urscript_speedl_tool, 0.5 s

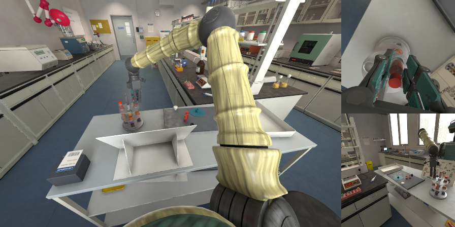R -240 393 709, -6 100 -4, 54 0 -84, 28. Base. Head -37 36. Camera 607, 0 59 81, 100 0 0

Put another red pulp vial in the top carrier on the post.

speedl(in_tool([0.001, -0.001, 0.028, 0.00, 0.00, 0.00]), a=5)
rq_move(161)
set_base([0.000, 0.000, 0.000])
set_head([0.00, 0.00])
